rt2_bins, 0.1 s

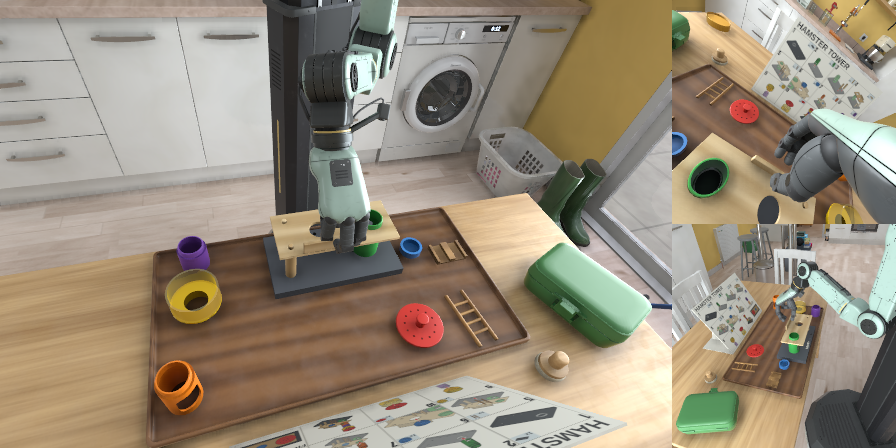R 354 -298 161, -13 6 -99, 90 -41 -14, 24, tips 19 34 149, 31 78 150, 8 78 150, -13 49 80. Base. Camera 668 -625 659, -49 48 -73, 63 77 9

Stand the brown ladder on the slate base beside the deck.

0 128 128 129 128 128 128 201 128 128 128 128 128 128 128 128 128 128 128 128 128 128 128
